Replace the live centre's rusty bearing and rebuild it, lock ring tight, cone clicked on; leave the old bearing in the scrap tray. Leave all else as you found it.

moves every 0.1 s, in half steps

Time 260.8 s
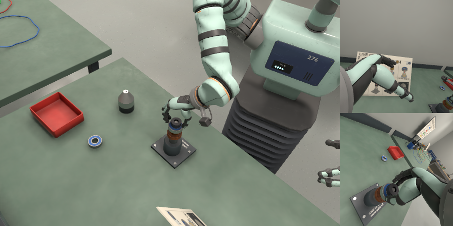C549 R516665382500600500411500545038t513514604i520564606m505564605e528578432 L586617323426555539551508586080t513510603i518411604m503411605e685644341

hold
hold
R503498504500498500500t500503500i500496500m500497500
R500498502500496500500t500505500i500494500m500495500
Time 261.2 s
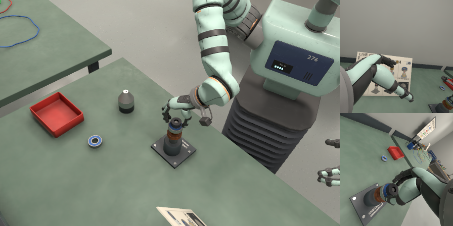C549 R516665382500600500410500545038t513514604i520564606m505564605e528578432 L586617324426555539551508586080t513510603i518411604m503411605e685644341

R500496502500496500500i500494500m500495500
R500496502500496500500t499504500i500494500m500495500
R500498502500494500500t499504500m500495500
R501498504500492500500i500497499m500499499
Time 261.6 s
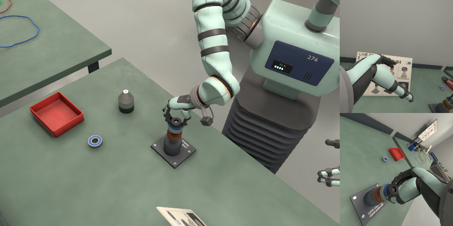C549 R516665382500600500409500541027t513518605i520557606m505558606e528578433 L586617324426555539551508586080t513510603i518411604m503411605e685644341

R501498504500482500500t501511498i499494498m500496498
R500498502500470500500t501518495i498491497m500493497
R500496502500450500500t501520494i498490497m500492497
R501496504500430500500t501520494i499489497m500491497
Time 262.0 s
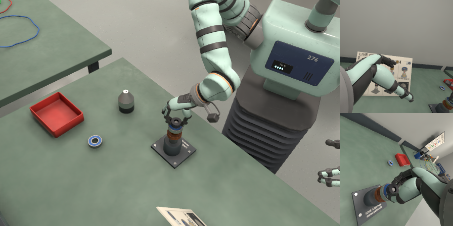C549 R516665382500600501402500518024t514520604i520557605m505558605e524578438 L586617323426554539551508586080t513510603i518411604m503411605e685644341

R499498504500416500500e426540571
R498498502498408498500
R498496502498406498500
R500496502500406500500
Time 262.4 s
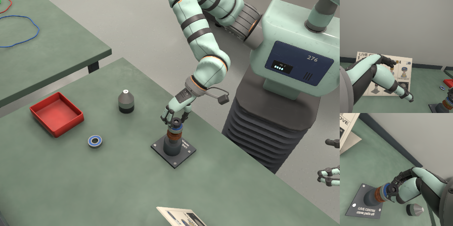C549 R516665382500600500412500452024t514520604i521556605m505557605e509588455 L586617324426555539551508586080t513510603i518411604m503411605e685644341

R500498502500404500500
R500498502498404498500
R501498504498404498500
R501496504500404498500
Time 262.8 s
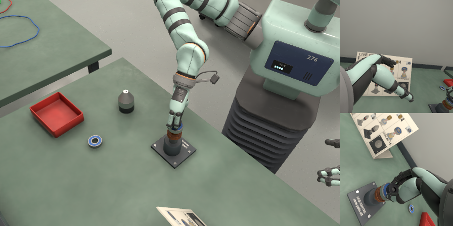C549 R516665382500600501466501406024t514520604i521556605m505557605e501598472 L586617324426555539551508586080t513510603i518411604m503411605e685644341

R500496502500406498500
R500498502498406498500
R498498502498404498500
R498496502500404498500
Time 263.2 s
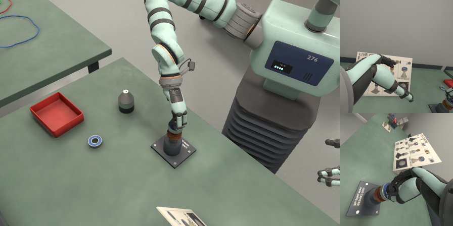C549 R516665382499600501537501407024t515520604i521557605m505558605e499603474 L586617324426555539551508586080t513510603i518411604m503411605e685644341

R500496502500406498500
R500498502500406498500
R502496502500410498500e493534430
R504496501500420498500t499518495i498488497m500490497e488570435 Le498500500
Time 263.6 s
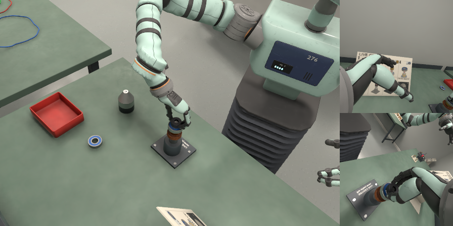C549 R516665382500600500589500454024t515520604i521557605m505558605e497610463 L586617323426555539551508586080t513510603i518411604m503411605e685644341

R502496502502438500500e488590447
R500496502502456500500e494582458
R500498502500476500500
hold
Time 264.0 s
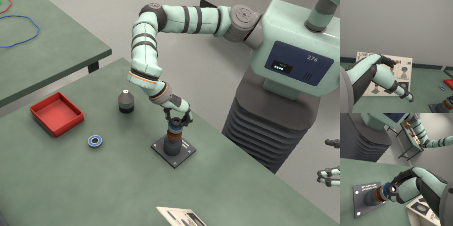C549 R516665382500600500599500486024t514520604i521557606m506558605e496624455 L586617324426555539551508586080t513510603i518411604m503411605e685644341

hold
hold
R500498500500502500500t500515496i498492498m500493498
R500496502500504500500t500505499i499497499m500497499
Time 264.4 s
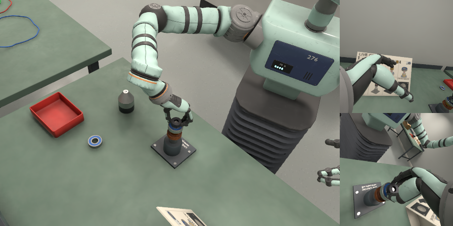C549 R516665382500600500599500487024t514520604i521557606m506558605e496624455 L586617324426555539551508586080t513510603i518411604m503411605e685644341

R500496502500506500500t500499500i500501500m500501500
R500498500500508500500t500499500m500501500
R500498502500518500500t500498500i500501500m500501500
R502498502500530500500t500498500i500502500m500502500
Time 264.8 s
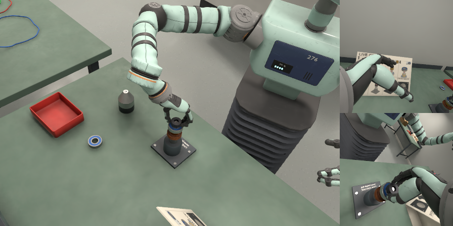C549 R516665382500600500598500479029t513518604i521559606m506560606e495624457 L586617324426555539551508586080t513510603i518411604m503411605e685644341

R502498502500550500500t500495500i500507500m500505500
R502496502500570500500
R500496502500584500500i499504500
R500496502500592498500
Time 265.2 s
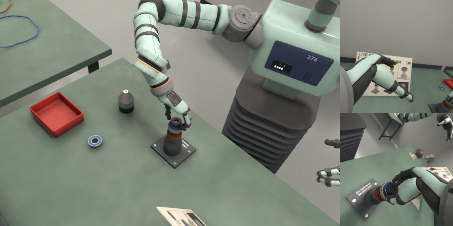C549 R516665382499600501576501434038t513514604i521565606m506565606e495621468 L586617324426555539551508585080t513510603i518411604m503411605e685644341

R502496502498596498500t499500500
R502496502498596500500
R502496502498596500500
R504496501498594500500
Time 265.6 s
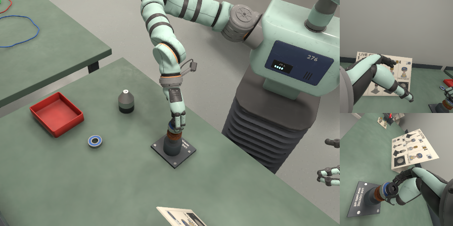C549 R516665382500600501512501401039t512514604i520565606m506565606e496615476 L586617324426555539551508586080t513510603i518411604m503411605e685644341

R502498502500596500500
R502498502500596500500
R502496500498596502500
R500494500498596502500
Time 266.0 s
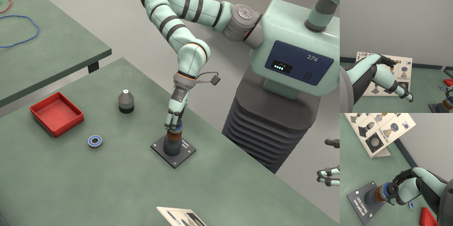C549 R516665382501600500444501417039t512514604i520565606m506565606e496614469 L586617324426555539551508586080t513510603i518411604m503411605e685644341

R500496500500598502500
R502496502502598502500
R502496502503596504500e530458409
R504496501503592504500e545438412
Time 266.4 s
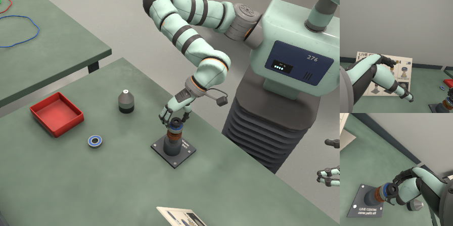C549 R516665382502600500403502477039t512514604i520565606m506565606e500608451 L586617324426555539551508586080t513510603i518411604m503411605e685644341

R506496501503574504500e568398427
R505496503502556502500e589378441
R499490504500548502500e596392448
R496490503500544502500e591422451
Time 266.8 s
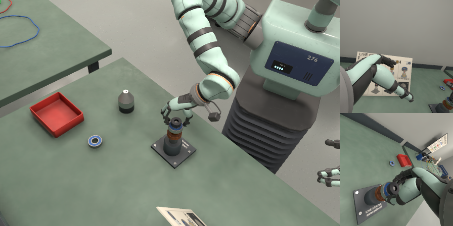C549 R517665382501600500403501524039t512514604i520565606m506565606e517585438 L586617324426555539551508586080t513510603i518411604m503411605e685644341

R498492502500542502500e579450453
R498496502500530502500e553476466
hold
hold
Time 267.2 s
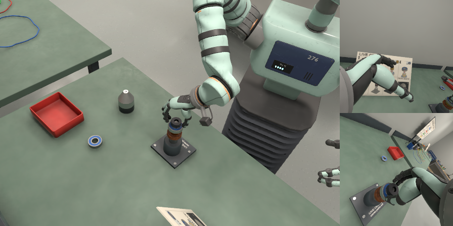C549 R516665382500600500411500545039t512514604i520565606m506565606e528578432 L586617323426555539551508586080t513510603i518411604m503411605e685644341

R501496504500500500500
hold
Rt500501500i500498499m499499499
R500498502500498500500t500505500i500494500m499494500
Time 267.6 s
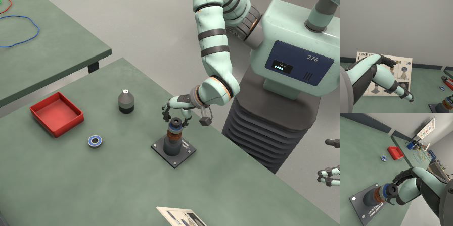C549 R516665382500600500411500545038t512514604i520565606m506565605e529578432 L586617324426555539551508586080t513510603i518411604m503411605e685644341

Rm500495500
R500498502500496500500t500505500i500495500m500495500
R500496502500496500500t500504500i500494500m500495500
R501496504500496500500i500497499m500498499
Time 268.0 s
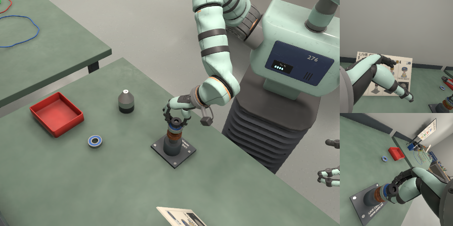C549 R516665382500600500410500543028t512518605i520559606m505559605e528578433 L586617323426555539551508586080t513510603i518411604m503411605e685644341

R501498504500494500500t501511497i499495498m500496498
R500498502500486500500t502518495i499492497m500493497
R500496502500476500500t502519494i499491497m500493497
R498496502500458500500t501520494i499489497m500491497
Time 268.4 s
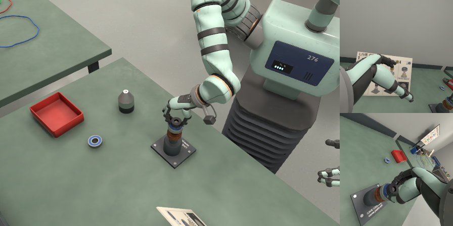C549 R516665382500600500405500532025t513520604i520558605m505557605e526578435 L586617323426555539551508586080t513510603i518411604m503411605e685644341

R498496502500436500500
R498496502500420498500e432532563
R498496502498410498500i498490498
R498496502498408500500
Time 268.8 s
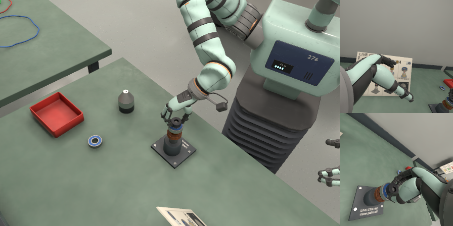C549 R516665382500600500403501475024t513520604i520557605m505557605e514583448 L586617324426555539551508586080t513510603i518411604m503411605e685644341

R500496502498406500500
R500498502500404498500
R500498502500404498500
R500496502500406500500
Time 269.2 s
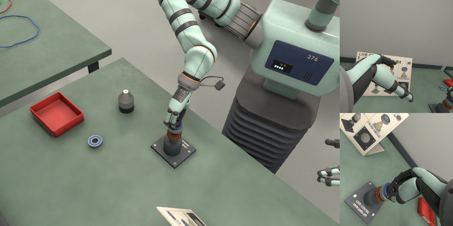C549 R516665382500600501444501417024t513520604i520557605m505557605e503594467 L586617324426555539551508586080t513510603i518411604m503411605e685644341

R500496502500406500500
R500498502500406498500
R500498502497408496500
R500496502498408498500
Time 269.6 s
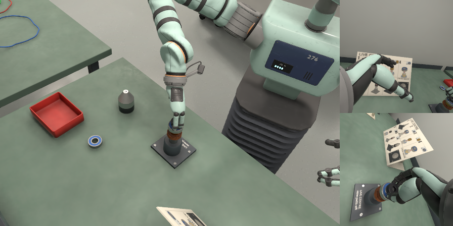C549 R516665382499600501512501401024t513520604i520557605m505557605e500601475 L586617324426555539551508586080t513510603i518411604m503411605e685644341

R500496502500406498500
R502496502500406498500
R502494502500404498500
R502492502502408498500
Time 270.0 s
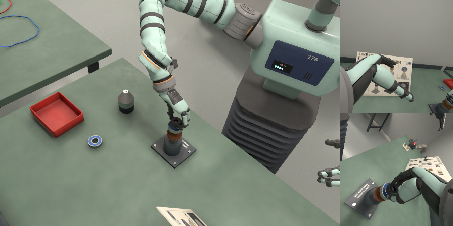C549 R516664382499600500568501426024t513521604i520558606m505558605e498606468 L586617324426555539551508586080t513510603i518411604m503411605e685644341

R504490499502418498500e490552435
R504492501500430498500e485588442 Le496502499
R503496504502446498500e489598453
R500498502502464500500e497576460
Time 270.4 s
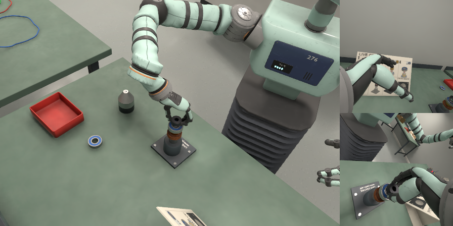C549 R516663382500600500598500480024t513521604i520558606m505558605e496622457 L586617324426555539551508586080t513510603i518411604m503411605e685644341

hold
Rt500518495
hold
hold
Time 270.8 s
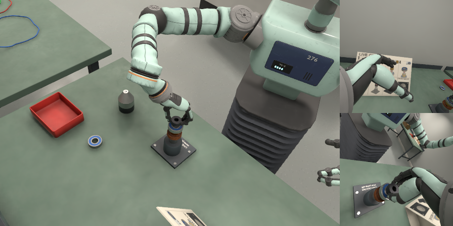C549 R516663382500600500599500487024t512521604i520557606m505558605e496626455 L586617324426555539551508586080t513510603i518411604m503411605e685644341

hold
hold
R504496501
hold
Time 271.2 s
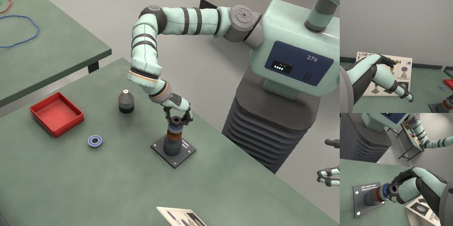C549 R516663382500600500599500487024t511520604i520557606m505558605e496626455 L586617324426555539551508586080t513510603i518411604m503411605e685644341

Rt503519494
hold
hold
R504474501500504500500e501508494
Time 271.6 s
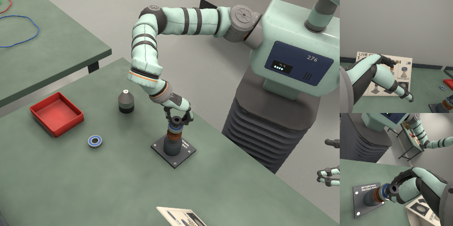C549 R517663382500600500599500487024t512521604i520557606m505558605e496626454 L586617324426555539551508586080t513510603i518411604m503411605e685644341

R510458498500512500500e501508494
R523472494500532500500e498506511
R537492491500550500500
R541508488498558500500
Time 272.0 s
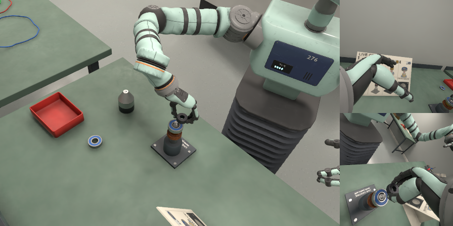C549 R520658381500600501595501470024t512521604i520557606m505558605e495626457 L586617324426555539551508586080t513510603i518411604m503411605e685644341

R541516488498562498500
R541520488498562498500
R543522488500560500500
R543520488500560500500
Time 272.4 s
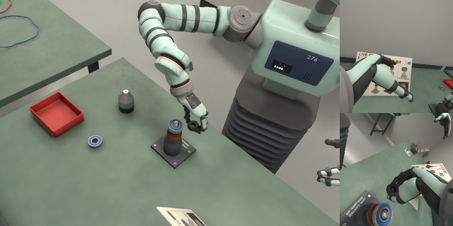C549 R530663378500600501568501426024t512521604i520557606m505558605e494626463 L586617324426555539551508586080t513510603i518411604m503411605e685644341

R543520488498560498500
R543522488498562498500
R543522488498562500500
R541530488498560500500
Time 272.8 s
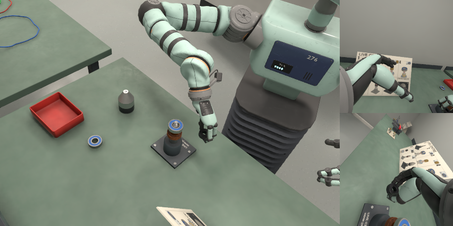C549 R539668374500600501527501404024t512521604i520557606m505558605e495624460 L586617324426555539551508586080t513510603i518411604m503411605e685644341

R541540488500558500500
R539558489500554500500
R531576492498546502500
R520588496498528502500
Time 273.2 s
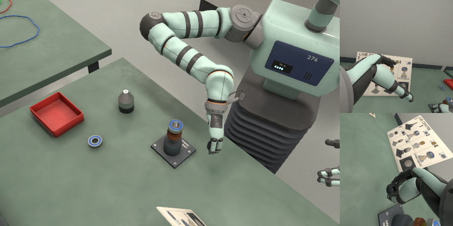C549 R546682372500600501487501401024t512521604i520557606m505558605e497630448 L586617323426555539551508586080t513510603i518411604m503411605e685644341

R508588501
R503570504
R501550504
R500534502
